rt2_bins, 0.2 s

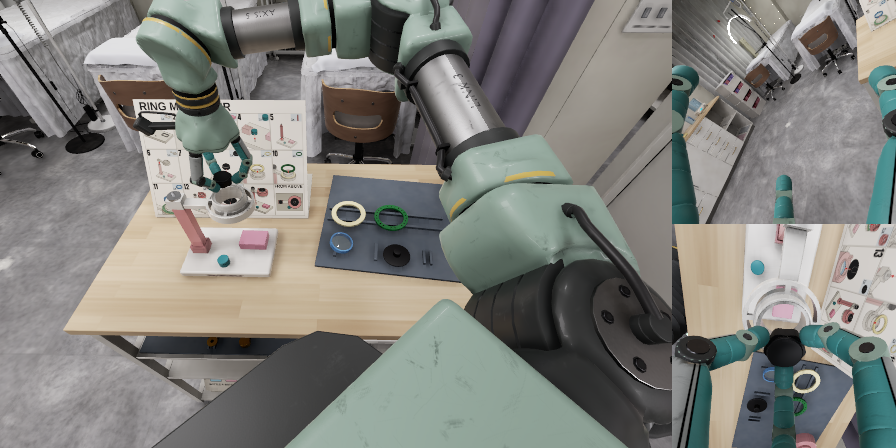R 554 -167 1051, 12 1 -99, 48 -88 5, 31, tips 0 -23 146, 20 12 146, -20 12 146. L 259 476 1121, 96 -27 -10, -28 -94 -19, 142, tips 0 82 147, 71 -41 147, -71 -41 147. Base. Head -40 49. Camera 84 -49 1418, 50 -42 -75, -64 -77 0

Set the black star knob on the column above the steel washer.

0 149 150 130 126 139 153 227 128 128 128 128 128 128 128 128 128 128 128 128 128 128 128 0 128 128 128 128 128 128 128 128 128 128 128 128 128 128
